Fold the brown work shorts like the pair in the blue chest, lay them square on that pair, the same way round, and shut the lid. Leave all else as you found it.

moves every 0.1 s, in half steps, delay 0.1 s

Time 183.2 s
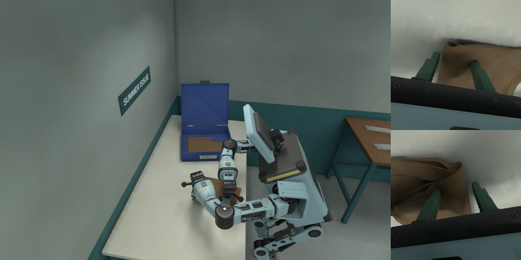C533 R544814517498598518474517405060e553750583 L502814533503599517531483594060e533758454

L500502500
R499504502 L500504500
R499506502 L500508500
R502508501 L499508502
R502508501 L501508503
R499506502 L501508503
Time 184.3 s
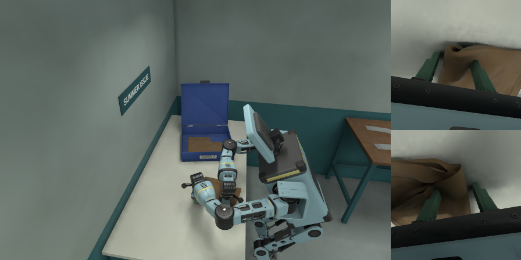C533 R544817518498598518474517405060e553752584 L502817533503598517531483594060e533759454

R499506502500500500493 L500504500500500500493
R499506502
hold
L500504500
R501506503500500500493 L500506500499500502494
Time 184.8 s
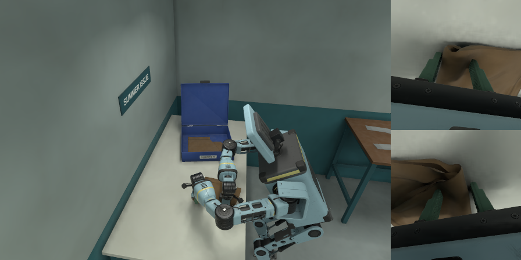C533 R544818518498598518474517405054e553752584 L502817533503598517531482594053e533760454

hold
L498506499500500500497
hold
R501506503 L498506499
hold
R501508503501500498493 L500508500499500502495
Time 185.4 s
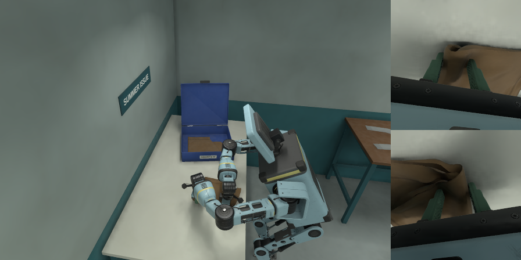C533 R544818518498598517474516405047e553752584 L502818533503598518531482593045e533760454

hold
R499506502 L498508499498500499500
hold
R499506502502500501492 L498508499498500499493
hold
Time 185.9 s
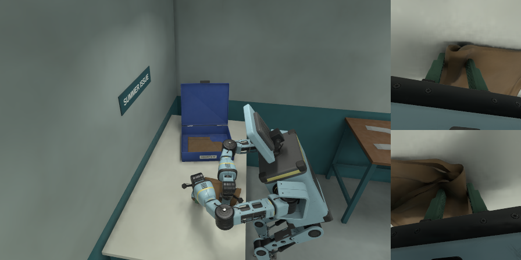C533 R544818518499598517474517405041e553752584 L502818534503598517531482594040e533760455

R500506500500500500492 L498508499499500502492
R500508500
R500508500500500500492 L499510497498500499491
L499508497498500499500
R500508500500500500490 L499510497498500499490
